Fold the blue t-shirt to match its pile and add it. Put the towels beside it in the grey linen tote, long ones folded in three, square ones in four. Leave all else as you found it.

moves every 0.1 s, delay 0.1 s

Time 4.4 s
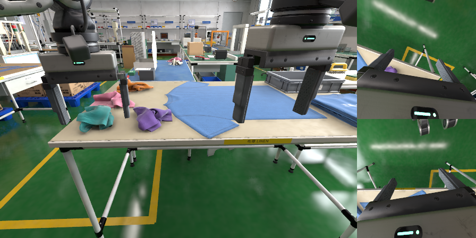C528 R537530306500600500403500475110e600492274 L456540321500600500403500475110e413498265 E486528

hold
E490500
E465498
E432497
E401496
E384495
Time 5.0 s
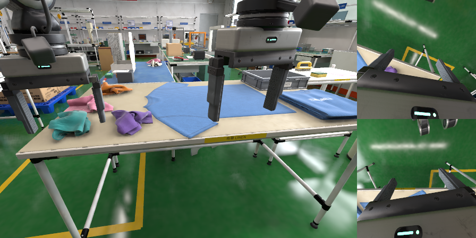C527 R518531312500600500411500454110e586492295 L435540309500600500411500454110e405498244 E473527

E384495
E404495
E438497
hold
hold
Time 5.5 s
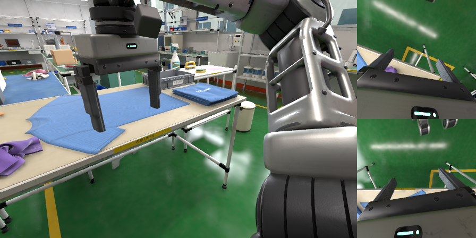C526 R475531311500600500441500419110e544493326 L403541271500600500441500419110e405499200 E446526

hold
hold
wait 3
R500498500 L500498500
R500493500e500493500 L500493500e500493500
R500487500e500486500 L500486500e500486500
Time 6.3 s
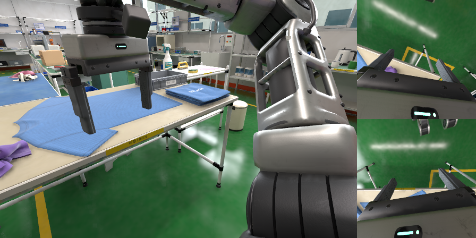C526 R474531311500600500442500419110e542492326 L402540270500600500442500419110e405498199 E446526

R500481500e500481500 L500481500e500481500
R500478500e500479500 L500478500e500479500
R500473500e499477499 L500474500e501477501
R500475500e499478499 L500475500e501478500
R500479500e500479500 L500479500e500479500
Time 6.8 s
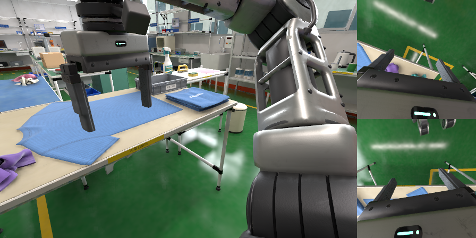C526 R474529311500600500442500419110e542491326 L402539270500600500442500419110e405497199 E446526

R500479500e500478500 L500479500e500478500
R500478500e500478500 L500478500e500478500
R500479500e500479500 L500479500e500479500
R500480500e500479500 L500480500e500479500
R500479500e500479500 L500479500e500479500
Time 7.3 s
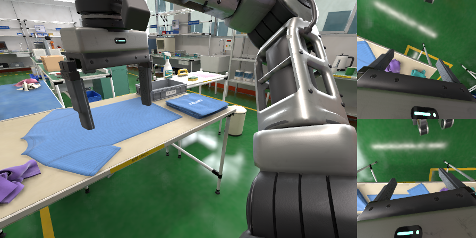C526 R474529311500600500442500419110e542491326 L402539270500600500442500419110e405497199 E446526

R500479500e500479500 L500479500e500479500
R500480500e500479500 L500479500e500479500
R500480500e500479500 L500480500e500479500
R500479500e500479500 L500480500e500479500
R500479500e500479500 L500479500e500479500
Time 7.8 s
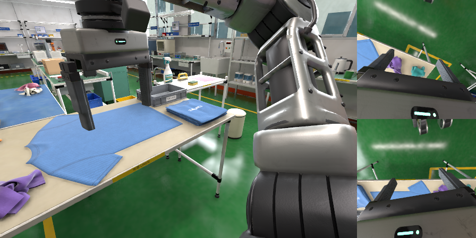C526 R474530311500600500442500419110e542491326 L402539270500600500442500419110e405497199 E446526

R500479500e500479500 L500479500e500479500
R500479500e500479500 L500479500e500479500
R500479500e500479500 L500479500e500479500
R500480500e500480501 L500480500e499480500
R500484500e500480501 L500484500e498481499
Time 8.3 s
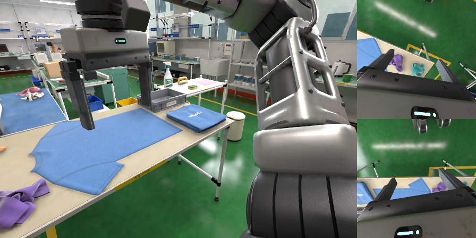C526 R474530311500600500442500419110e542491326 L402539270500600500442500419110e405497199 E446526

R500490500e501485501 L500490500e498485499
R500495500 L500495500
hold
hold
hold
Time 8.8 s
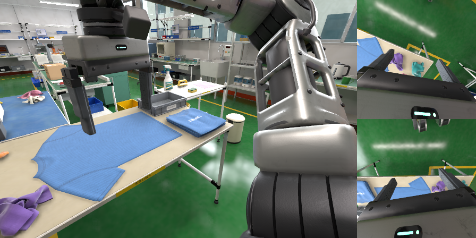C526 R474531311500600500442500419110e542493326 L402541270500600500442500419110e405499199 E446526

hold
hold
B500500497
B500500491
B500500483
R500500500 B500500475
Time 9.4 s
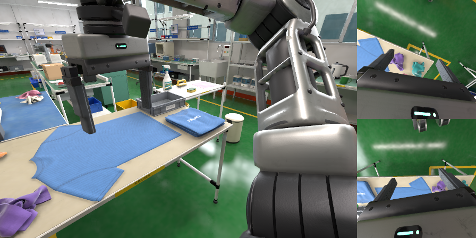C526 R474531311500600500442500419110e543493326 L402541270500600500442500419110e405499200 E446526

R501500500 B500500467
B500500459
B500500452
L501500501 B500500446
B500500441
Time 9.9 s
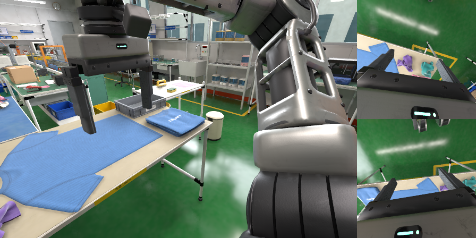C526 R474531311500600500442500419110e545493325 L402541270500600500442500419110e405499201 E446526

B500500435
B500500430
B500500425
B500500422
R501500500 B500500419
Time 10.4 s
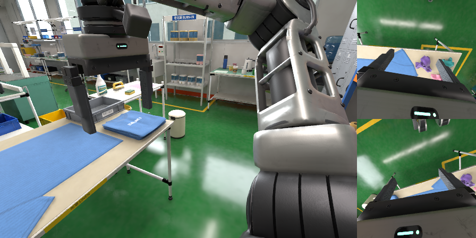C526 R474531311500600500442500419110e546493325 L402541270500600500442500419110e405499202 E446526

B500500417
L500499501 B500500416
B500500415
L500500500 B500500415
B500500416
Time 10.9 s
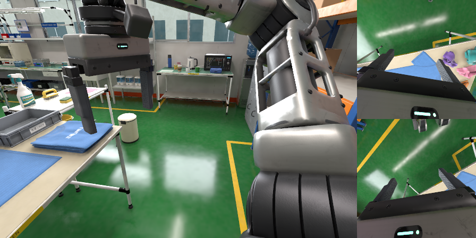C526 R474531311500600500442500419110e546493325 L402541270500600500442500419110e405498202 E446526

B500500418
B500500420
B500500423
B500500427
B500500431
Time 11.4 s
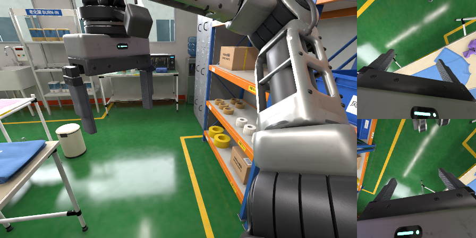C526 R474531311500600500442500419110e546493325 L402541270500600500442500419110e405499202 E446526

B500500436
B500500442
R499500500 B500500449
L500500499 B500500455
B500500462
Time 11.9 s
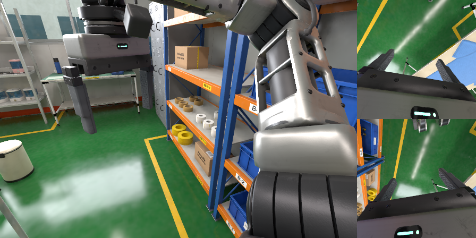C526 R474531311500600500442500419110e544493326 L402541270500600500442500419110e405499201 E446526

B500500470
B500500478
L499500499 B500500485
R499500499
B504500498
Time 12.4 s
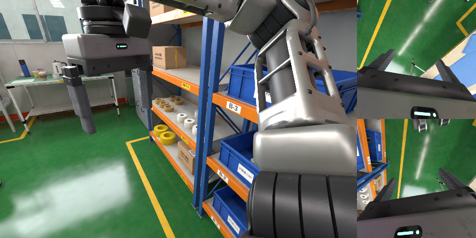C526 R474531311500600500442500419110e543493326 L402541270500600500442500419110e405499199 E446526

B512500500
R499500501 B523500500
B533500500
B543500500
B551500500
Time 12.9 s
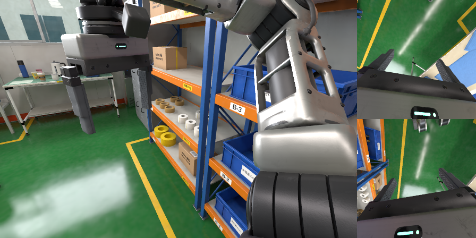C526 R474531310500600500442500419110e540493328 L402541270500600500442500419110e403499200 E446526

B557500500
B562500500
B566500500
B569500500
B569500499
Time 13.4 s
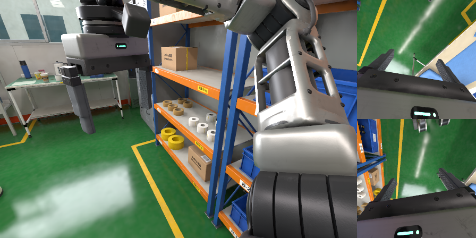C526 R474531310500600500442500419110e539493328 L402541270500600500442500419110e402499201 E446526

B568500499
B565500500
B561500500
B555500500
B548500500
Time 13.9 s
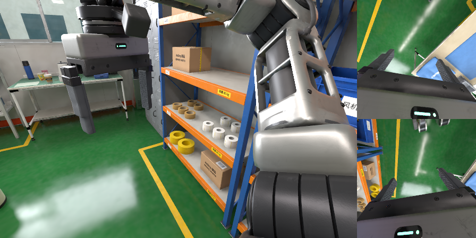C526 R474531310500600500442500419110e540493328 L402541270500600500442500419110e403499200 E446526

B540500500
B531500500
B520500500
L501499499 B509500500
B502500503
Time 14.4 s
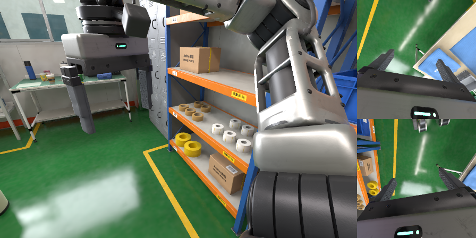C526 R474531310500600500442500419110e543493326 L402541270500600500442500419110e405498199 E446526

B500500510
B500500519
B500500529
R499500500 L499500499 B500500537
B501500546
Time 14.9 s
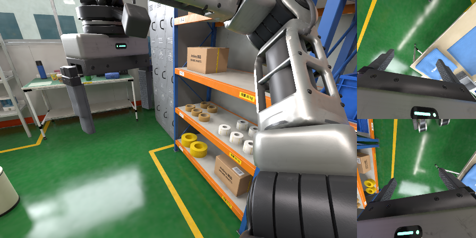C526 R474531310500600500442500419110e541493327 L402541270500600500442500419110e405499197 E446526

B501500553
R499500500 B500500560
L500500499 B500500566
R500500499 B500500572
B500500576
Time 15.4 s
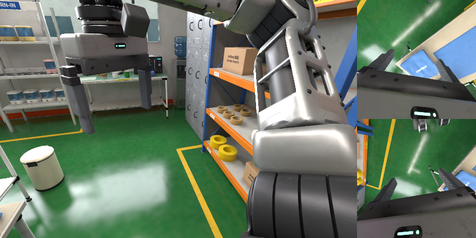C526 R474531310500600500442500419110e539493327 L402540269500600500442500419110e405499195 E446526

B500500579
B500500582
B500500584
B500500584
B500500583
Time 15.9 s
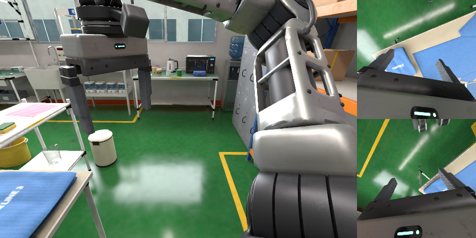C526 R474531310500600500442500419110e539493327 L402541269500600500442500419110e405499195 E446526

L500500500 B500500581
B500500578
B500500574
B500500569
B500500563
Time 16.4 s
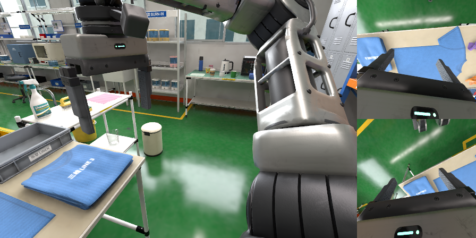C526 R474531310500600500442500419110e539493327 L402541269500600500442500419110e405499196 E446526

B500500557
B500500550
B500500542
B500500533
R501500500 L501500501 B500500525
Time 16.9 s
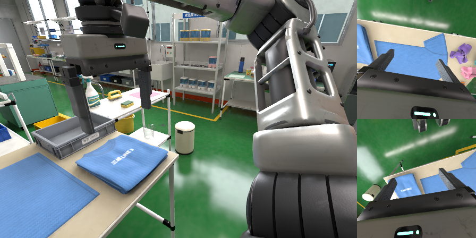C526 R474531310500600500442500419110e541493326 L402541269500600500442500419110e405499197 E446526

B500500516
R501500501 L501500501
hold
hold
hold
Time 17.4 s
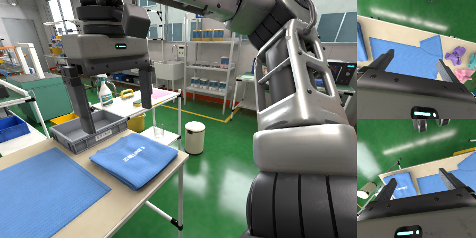C526 R474531311500600500442500419110e542493326 L402541270500600500442500419110e405499199 E446526

hold
E502501
E517507
E545519
E580534
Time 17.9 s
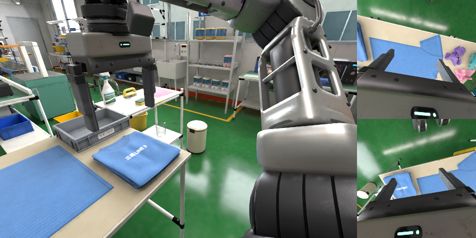C527 R479530312500600500437500422110e549492323 L405540276500600500437500422110e404498205 E449527

E611547
E631555
E637558
E628554
E604544
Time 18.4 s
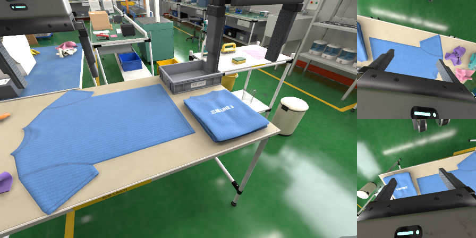C543 R538523308500600500403500476110e600485276 L457532323500600500403500476110e413490268 E486543

E569529
hold
hold
hold
hold
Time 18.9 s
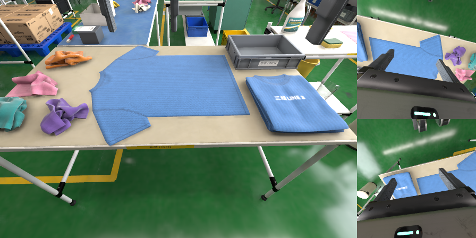C549 R557520298500600500400500499110e610482252 L482530332500600500400500499110e426488288 E500549

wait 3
E500512
E500537
E500564
E500577
E500566
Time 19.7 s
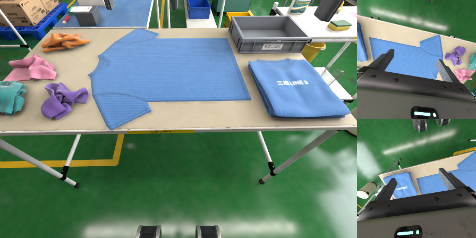C558 R557516301500600500400500499110e610478255 L482526335500600500400500499110e426484291 E500558

hold
hold
hold
hold
hold
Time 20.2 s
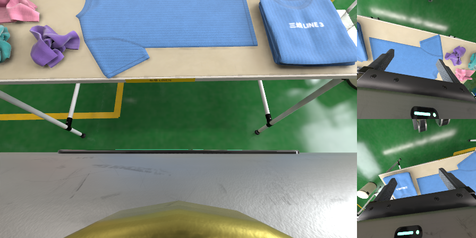C569 R557513305500600500400500499110e610475259 L481522339500600500400500499110e426480295 E500569

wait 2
B503500500
B511500500
B525500501
B539500502
B550500502
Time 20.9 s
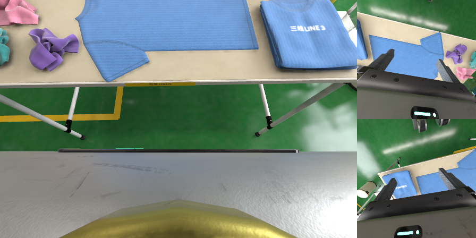C569 R557513305500600501400500499110e610475259 L481522339500600500400500499110e426480295 E500569

B557500502
B562500502
B563500502
B561500502
B555500502
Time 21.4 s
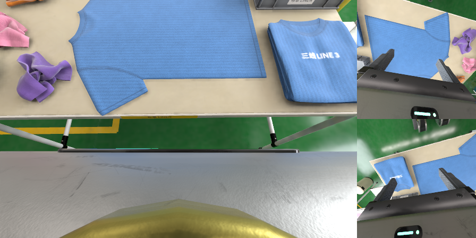C569 R557513305500600500400500499110e610475259 L481522339500600500400500499110e426480295 E500569

B546500502
B535500502
B521500501
B508500500
hold
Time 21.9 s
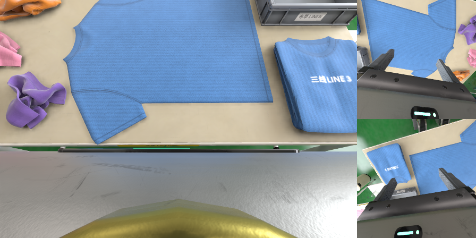C569 R557513305500600500400500499110e610475258 L481522339500600500400500499110e426480294 E500569

hold
hold
hold
hold
hold
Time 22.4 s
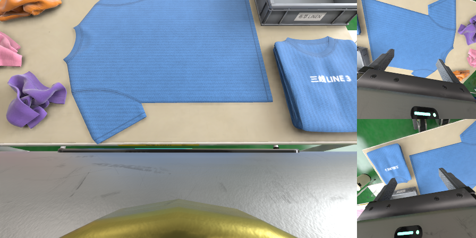C569 R557513305500600500400500499110e610475259 L481522339500600500400500499110e426480295 E500569

E500497
E500481
E500457
E500438
E500439
hold
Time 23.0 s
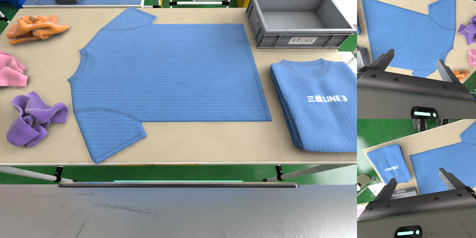C559 R557516301500600500400500499110e610478255 L482526335500600500400500499110e426484291 E500559

hold
hold
hold
hold
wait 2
R502513501500507500495e505509504 L488511495500493500495
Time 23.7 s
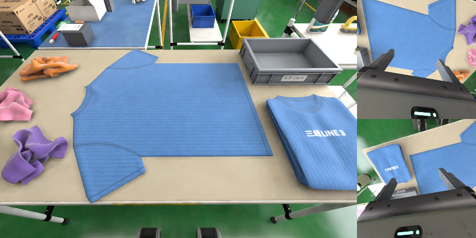C553 R557519299500600500400500499110e610480253 L482528333500600500400500499110e426486289 E500553

R504526502500515500491e509515505 L476523489500486500489
R504531503500518500500 L470528487500482500500
R504531503500518500495 L470527487500482500495
R505531503500517500500e509516504 L471527487500482500500
R505531503500517500495e509518505 L471527487500482500494
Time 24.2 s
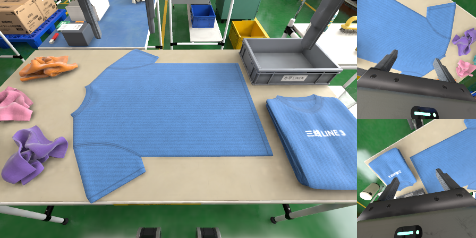C553 R559532301500600500403500526096e614488255 L469540328500600500404500473094e409490284 E500553

R505531503500518500500e507514503 L470527488500483500500
R504531502500518500496 L470527487499483500495
R504530502500517500500 L470527487499483500500
R505531503500517500495e506517504 L471527487500482500494
R505531503500517500500e506518504 L471527487500482500500
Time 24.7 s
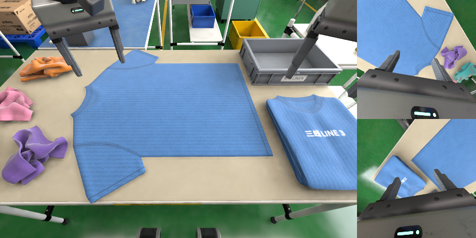C553 R561549302500600500417500555082e618496257 L453555321500600500417500444077e394496276 E500553

R505531503501518500495e506517503 L471527487500483500495
R505530502501518500500e505517503 L470527488500483500500
R504530502500517500496e505519504 L470527488500482500494
R504531503500517500500 L471527487500482500500
R505531503500518500495 L471527487500483501495e482515479
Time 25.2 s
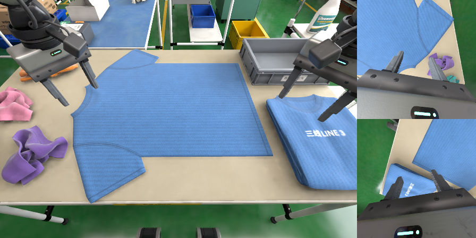C553 R564565303500600500439500579073e620505259 L437569314501600500440501420066e382505266 E500553

R505530503500518500500e503515503 L471527487500483501500e483516479
R505530503500517500495e503517504 L471527488500483500494e483523476
R505531503500517500500 L470527487499482500500
R504531503501518500496 L470527487500482500495
R504530502501518500500 L471527488500483500500
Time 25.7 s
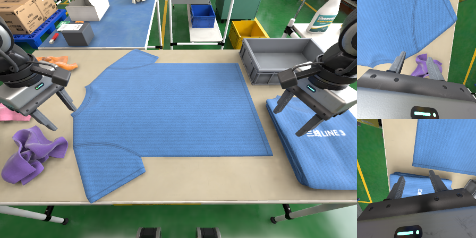C553 R566582305500600500468500595059e621512261 L422584307500600500469500405050e374516253 E500553

R505531502500517500495e500514504 L471527487500483500494e490522475
R505531503500517500500e500514505 L470527487500482501500
R504528503500516500500 L472525488500483501500
R502517501500510500500 L483515493500490500500
R501507500 L494506497
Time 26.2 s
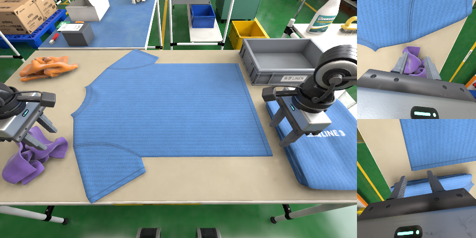C553 R568598306500600500498500600054e621518263 L407598300500600500500500400044e370524241 E500553

hold
hold
hold
hold
L500515501500500500496
L499531502500500500492e501505510
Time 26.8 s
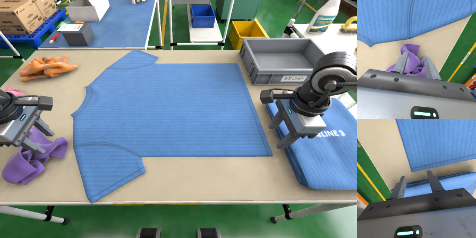C553 R569599306500600500499500600054e621518263 L407599300500600500500500400044e370524242 E500553

R500500501e501502499 L498539502e503508513
Re500499500 L498536502
L499525501
L500515500
L500509500
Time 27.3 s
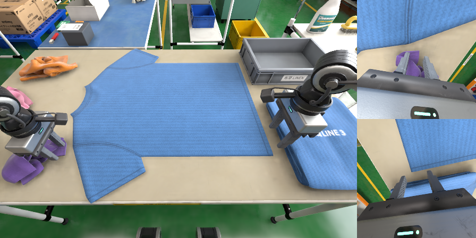C553 R569598306500600500499500600054e621517263 L406615301500600500500500400036e372526248 E500553

L500509500e501505501
hold
L500505499
hold
hold
